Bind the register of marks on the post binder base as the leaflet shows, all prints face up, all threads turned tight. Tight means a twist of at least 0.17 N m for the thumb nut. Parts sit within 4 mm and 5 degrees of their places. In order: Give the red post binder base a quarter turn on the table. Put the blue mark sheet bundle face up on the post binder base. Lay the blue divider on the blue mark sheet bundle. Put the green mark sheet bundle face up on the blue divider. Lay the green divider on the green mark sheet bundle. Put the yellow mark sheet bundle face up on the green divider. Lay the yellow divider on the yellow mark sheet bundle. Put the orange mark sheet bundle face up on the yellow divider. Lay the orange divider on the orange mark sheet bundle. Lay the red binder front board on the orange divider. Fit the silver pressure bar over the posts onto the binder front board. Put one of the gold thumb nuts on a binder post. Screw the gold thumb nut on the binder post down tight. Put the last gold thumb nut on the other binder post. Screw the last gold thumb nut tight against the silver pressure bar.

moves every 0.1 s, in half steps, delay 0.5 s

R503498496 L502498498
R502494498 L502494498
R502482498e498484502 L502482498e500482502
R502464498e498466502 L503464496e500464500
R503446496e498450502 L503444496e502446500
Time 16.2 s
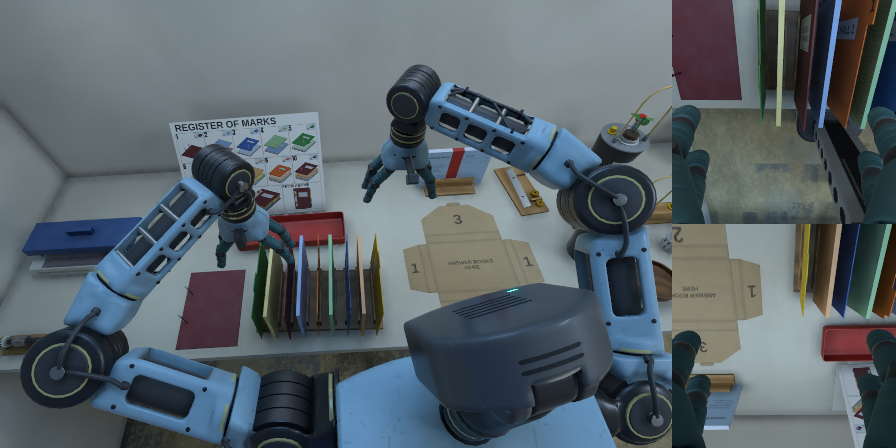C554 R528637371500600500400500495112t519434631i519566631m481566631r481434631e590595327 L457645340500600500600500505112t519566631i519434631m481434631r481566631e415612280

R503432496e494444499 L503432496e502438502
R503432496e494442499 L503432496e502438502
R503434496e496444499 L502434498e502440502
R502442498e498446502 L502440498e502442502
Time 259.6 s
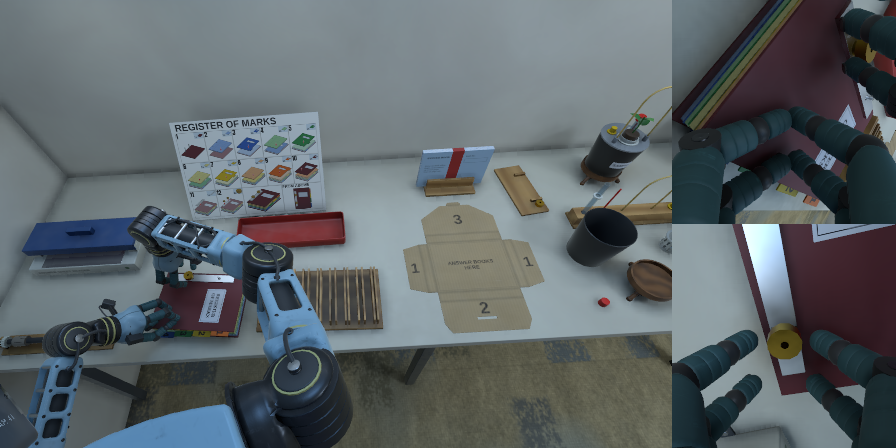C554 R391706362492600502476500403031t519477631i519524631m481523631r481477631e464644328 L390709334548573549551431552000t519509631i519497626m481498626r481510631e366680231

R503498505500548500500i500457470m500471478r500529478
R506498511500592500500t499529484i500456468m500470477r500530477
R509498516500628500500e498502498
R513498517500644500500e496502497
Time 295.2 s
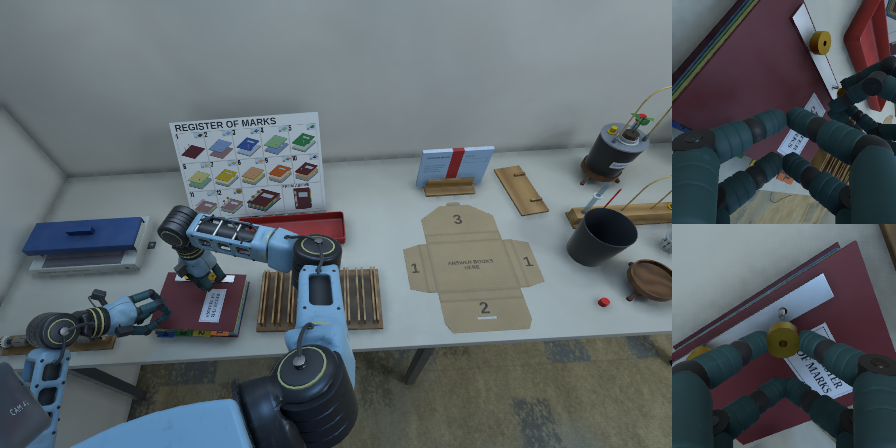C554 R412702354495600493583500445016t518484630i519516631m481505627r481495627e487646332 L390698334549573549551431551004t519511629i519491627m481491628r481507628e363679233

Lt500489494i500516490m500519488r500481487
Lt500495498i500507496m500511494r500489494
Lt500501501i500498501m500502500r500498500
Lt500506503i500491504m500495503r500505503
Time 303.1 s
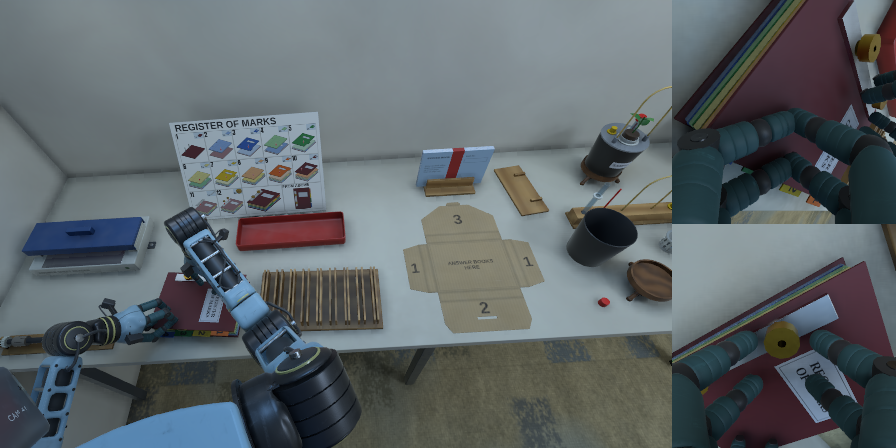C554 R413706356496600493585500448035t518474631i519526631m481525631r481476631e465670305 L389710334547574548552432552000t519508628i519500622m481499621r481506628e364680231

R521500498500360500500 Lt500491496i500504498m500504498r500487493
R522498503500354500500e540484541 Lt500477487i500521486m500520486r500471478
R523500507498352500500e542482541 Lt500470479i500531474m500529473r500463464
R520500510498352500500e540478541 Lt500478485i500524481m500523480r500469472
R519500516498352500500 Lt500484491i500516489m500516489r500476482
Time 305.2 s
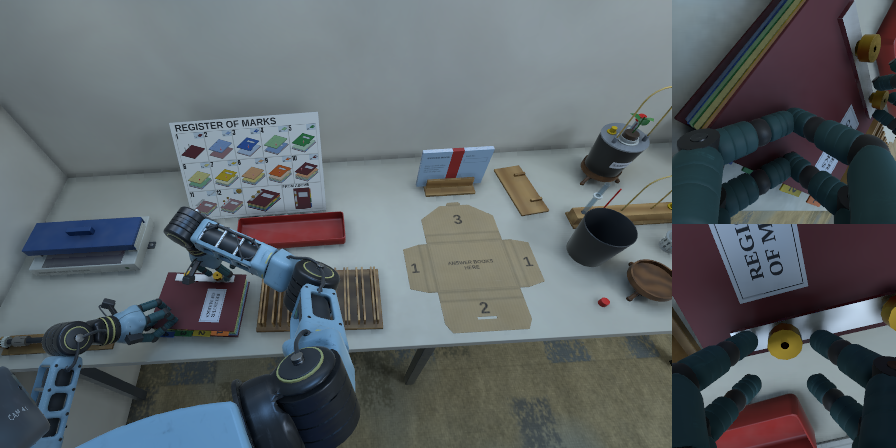C554 R416705365500600509400500509035t518474631i519526631m481526631r481475631e485655327 L389710334547574548552432552000t519507628i519500622m481499621r481506628e364680231

R492498480500350500500 Lt500491495i500504497m500505498r500486492
R496500479500350500500 Lt500478486i500521486m500521486r500469477
R501500478500350500500e501476515 Lt500471479i500531474m500530473r500462463
R504498478500354500500t500503500i500497500m500497500r500503500 Lt500478485i500524481m500525480r500468472
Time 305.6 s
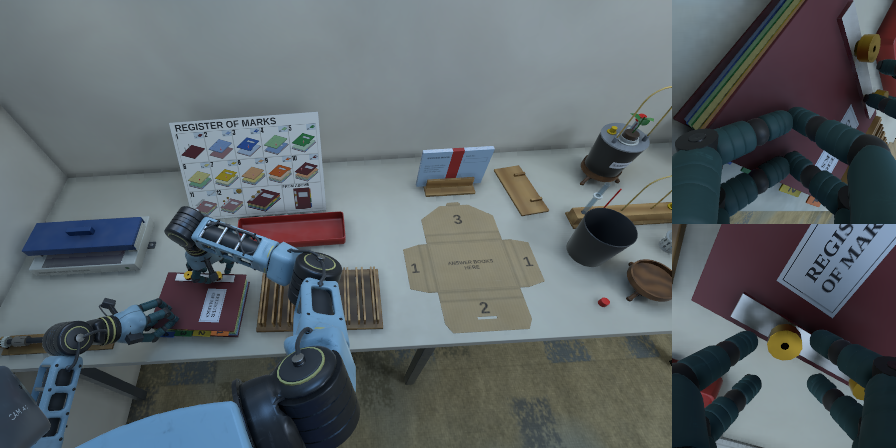C554 R413705364494600506427500432035t518474631i519526631m481526631r481475631e486652329 L389710334547574548552432552000t519511631i519497624m481496623r481509630e364680231

R505498485498388500500t500511500i500489500m500489500r500511500 Lt500484491i500516489m500517488r500475481
R504500491498434500500t500511500i500489500m500489500 Lt500490495i500508495m500509495r500483489
R503500496t500502500i500497500m500497500r500503500 Lt500496498i500499500m500501500r500491495
Rt500510496i500484494m500484494r500516494 Lt500502502i500490505m500493505r500500501
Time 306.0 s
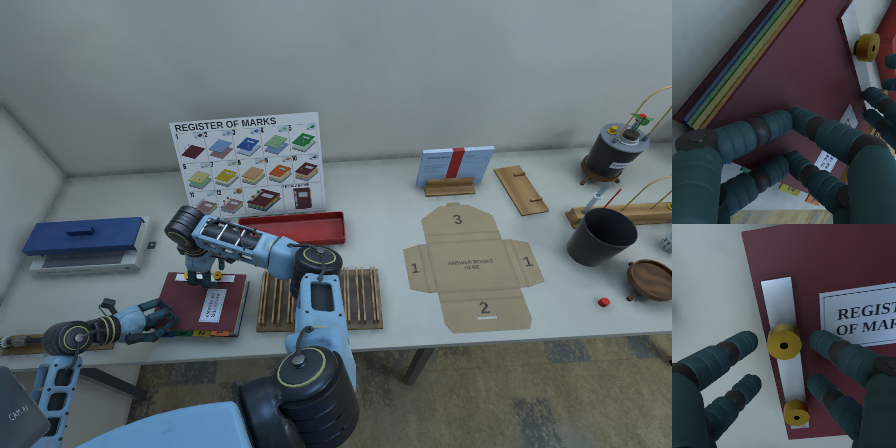C554 R411705360491600500502500400035t518474631i519526631m481526631r481475631e486649331 L389710334548574548552432552000t519507628i519499623m481498623r481506629e364680231

Rt500522489i500467481m500469482r500531482 Lt500504502i500488505m500491505r500502502
R500500500500504500500t500530482i500458469m500459470r500541470 Lt500504502
R499500504500538500500t500529483i500460471m500471477r500529477 Lt500499500i500494502m500496503r500496499
R496498511500584500500t500530483i500459471m500471478r500529478 Lt500485492i500512492m500513492r500478485
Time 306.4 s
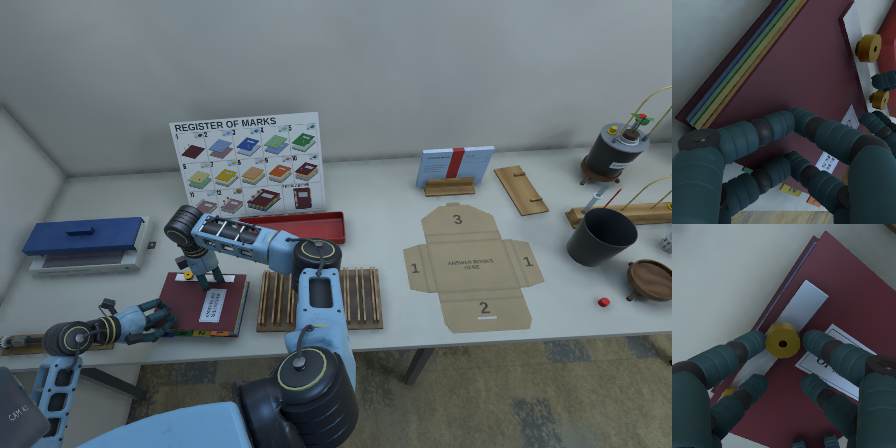C554 R412705358493600495557500418019t518482631i519518631m481517631r481483631e486647332 L389710334547574549552432552000t519508629i519500623m481498622r481506629e364680231

R497498516500624500500 Lt500473482i500526479m500526478r500465469
R498498520502644500500i500458470 Lt500475481i500528476m500527475r500466466
R502498521502650500500i500459470 Lt500482488i500519485m500520484r500473477
R506498520502650500500 Lt500488493i500511493m500513492r500479486
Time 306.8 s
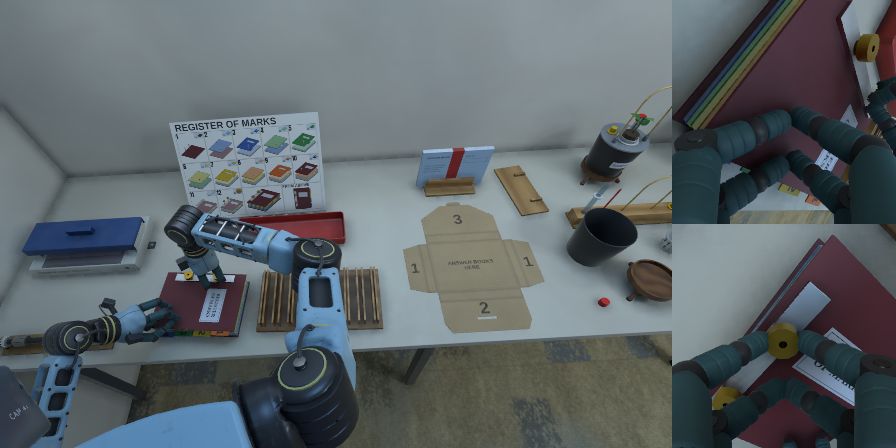C554 R412705358493600495557499418015t518484629i519516630m481505626r481495626e486647332 L389709334548573548552432552000t519512631i519496624m481496624r481509631e364680231

R510498519500652500500 Lt500494497i500503498m500505498r500487493
R515498515500652500500t501528484i500459471r500528479 Lt500500501i500494503m500497503r500495499
R518498512500652500500 Lt500505503i500487506m500491506r500502503
R521498508500652500500
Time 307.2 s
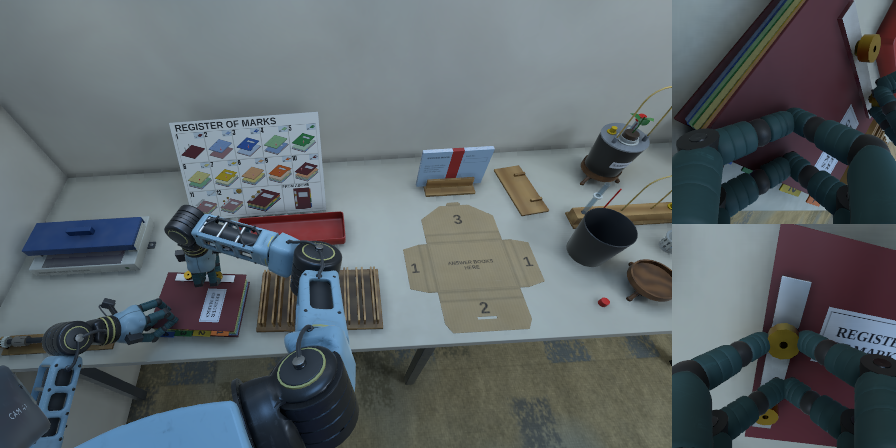C554 R411705361492600500496500400015t518484629i519516630m481505626r481495626e486650330 L389710334547574548552432552000t519507628i519500622m481499621r481506628e364680231

R522498504500652500500
R523498499500652500500 Lt500491496i500504498m500505498r500486492
R522498494500652498500e486516487 Lt500477487i500520486m500520486r500471477
R520498490500650498500 Lt500470479i500530474m500529473r500463463
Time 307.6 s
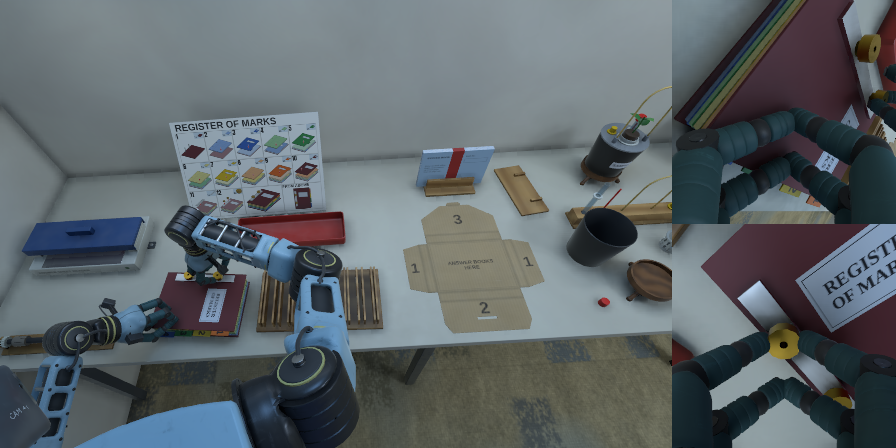C554 R413705364494600506422499437015t518484629i519516630m481505626r481495626e486653328 L389710334547574548552432552000t519509629i519499623m481497622r481507629e364680231

R519498486500650500500 Lt500478485i500524481m500524480r500469472
R516498483500650500500 Lt500484490i500516489m500516488r500476481
R510498480500652500500 Lt500490495i500508495m500509495r500483489
R507498477498652500500 Lt500496499i500499500m500501500r500491496
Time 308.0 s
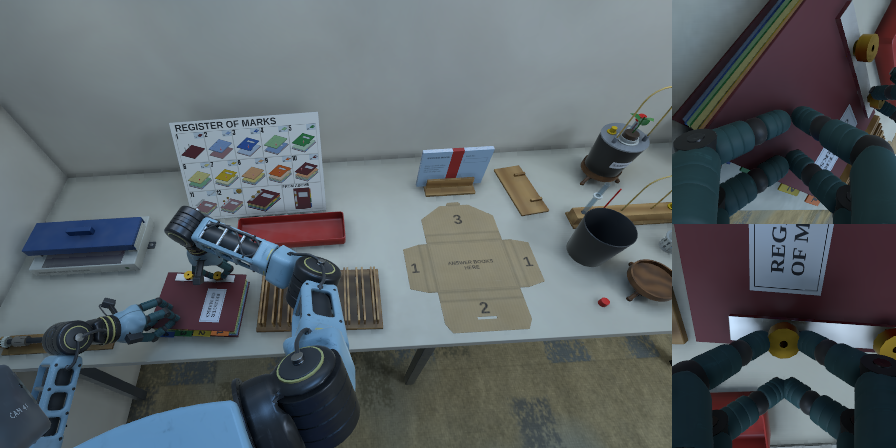C554 R416705365501600508402499518015t519484629i519516630m481505626r481495626e484656326 L389710334548573548552432552000t519509630i519498624m481497623r481506630e364680231

R503498476500652500500 Lt500503502i500491504m500493505r500500501
R499498477500652500500 Lt500505503i500488506m500491506r500502503
R492498478500652500500 Lt500504502i500489505
R490498481500652500500 Lt500498500i500495503m500496503r500496499
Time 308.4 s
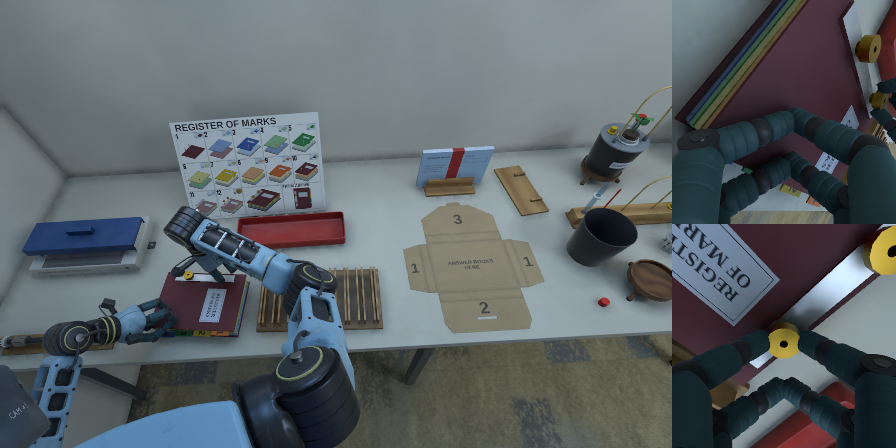C554 R419705363507600505448499585015t519484629i519516630m481505626r481495626e482660323 L389710334547574548552432552000t519508628i519500622m481498621r481506628e364680231

R485498485500650500500e466518468 Lt500483491i500513492m500513492r500478485
R482498486500650500500e466516468 Lt500472481i500527479m500526478r500465468
R479498492500650500500e464514468 Lt500474481i500528476m500527475r500466466
R478498496500652500500t499524488i501464477m500475483r500525483e462514466 Lt500481488i500520485m500520485r500473477
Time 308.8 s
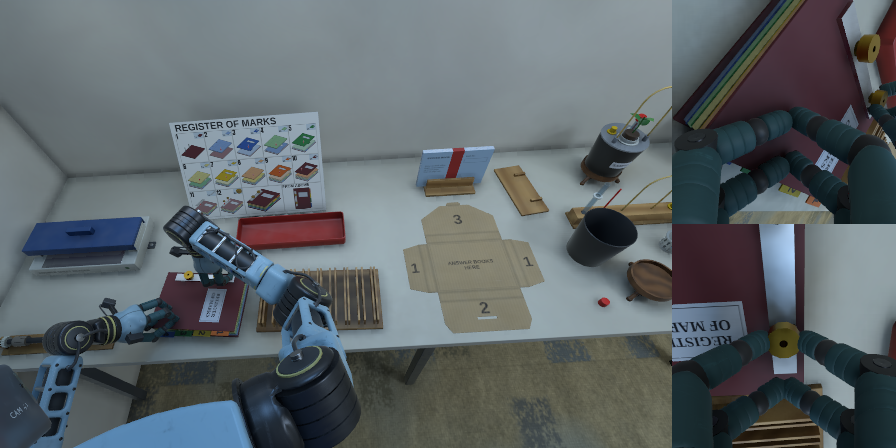C554 R420705359508600498530500595015t519484629i519516630m481505626r481495626e477665317 L389710334547574548552432552000t519511631i519497624m481496623r481509631e364680231

R480498500500652500500t500511496i500483493m500489494r500511494 Lt500487493i500512492m500513492r500479486
R481498504500648500500t500499500i500501500m500501500r500499500 Lt500493497i500504498m500505498r500487493
R485500505500612500500t501497500i500503500m500503500r500497500 Lt500499500i500495502m500497503r500495499
R491500502500566500500t500496500i500504500m500504500r500496500 Lt500505502i500488505m500491506r500502503
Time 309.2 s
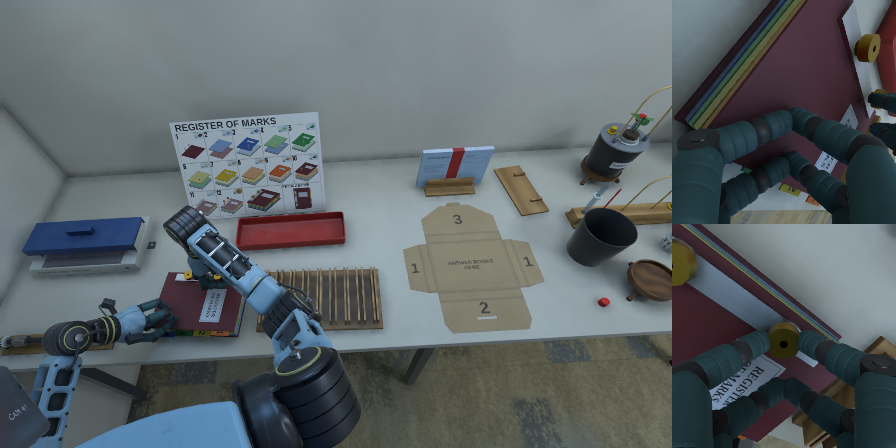C554 R417705356504600492592500540015t519484629i519516630m481505626r481495626e472668312 L389710334547574548552432552000t519507629i519500623m481498622r481505628e364680231

Rt500492500i500507500m500512502r500488502 Lr500502502
R500500500t500492501i500507501m500514504r500486504
Rt500496501m500513504r500487504 Lt500491496i500504498m500505498r500486492
Rm500509503r500491503 Lt500478487i500520486m500520485r500471477
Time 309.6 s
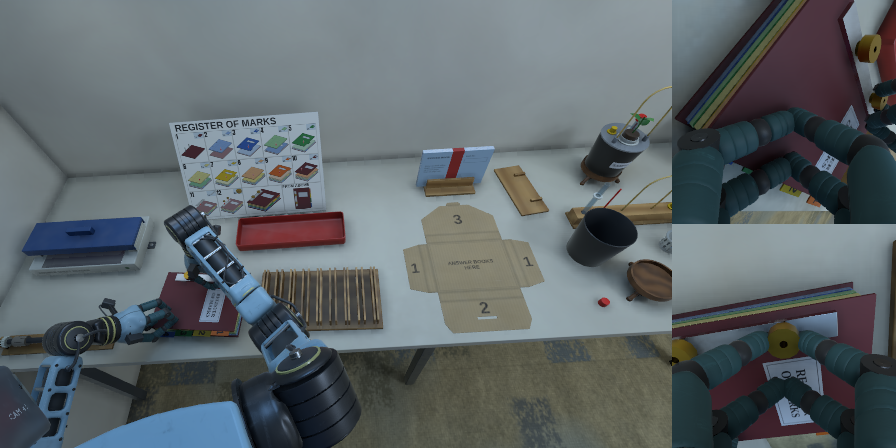C554 R414705356496600492591500459019t519482630i519517630m481507627r481494626e465670306 L389710334547574548552432552000t519508629i519499623m481498622r481506629e364680231

Ri500501500m500506501r500494501 Lt500470479i500530474m500529473r500463463
Rr500496501 Lt500478485i500524481m500523480r500469472
Lt500484491i500516489m500516489r500476482
R502502502 Lt500490495i500508495m500509495r500483490
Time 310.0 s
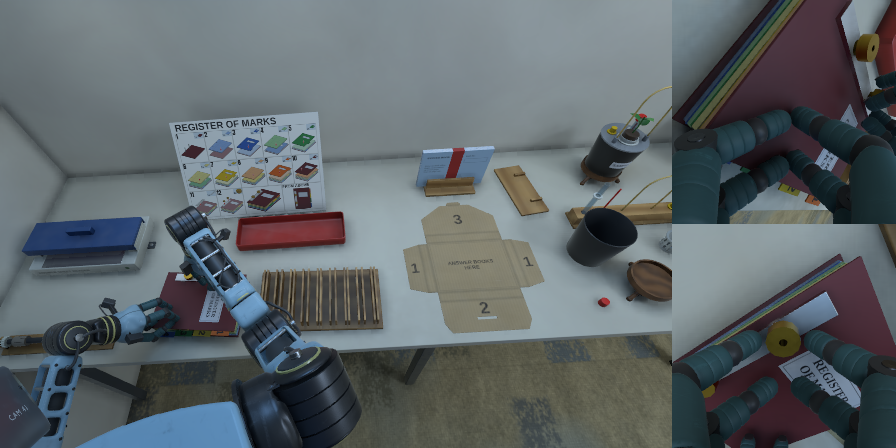C554 R413705357495600493581500442033t519475630i519524631m481517629r481483629e464670305 L389709334548573548552432551000t519512631i519497624m481496624r481509631e364680231

Lt500496498i500499500m500501500r500491496
Lt500502502i500490505m500493505r500500502
Lt500504503i500488505m500491506r500502503
Lt500504502m500492505
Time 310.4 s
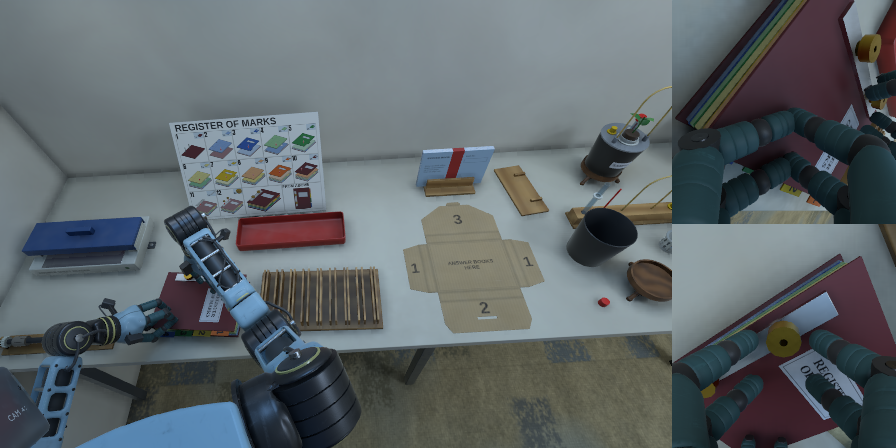C554 R413705357495600493581500442034t519475631i519525631m481525631r481475631e464670305 L389710334547574548552432552000t519508629i519500622m481498621r481506628e364680231

Lt500499500i500494502m500496503r500496499
Lt500485491i500512492m500513492r500478485
Lt500473482i500526479m500526479r500465468
Lt500474480i500528475m500528474r500465464
Lt500481487i500520484m500521483r500472475
